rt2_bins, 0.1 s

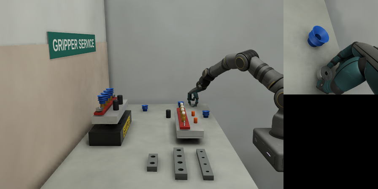R 410 -505 19, 0 0 -100, 70 -71 0, 18, tips 13 18 104, 13 59 106, 5 37 62. Base. Camera 569 1144 413, 9 -98 -20, -100 -9 -3

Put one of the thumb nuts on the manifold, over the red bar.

0 128 128 128 128 128 128 218 128 129 128 128 127 128 128 128 128 128 128 128
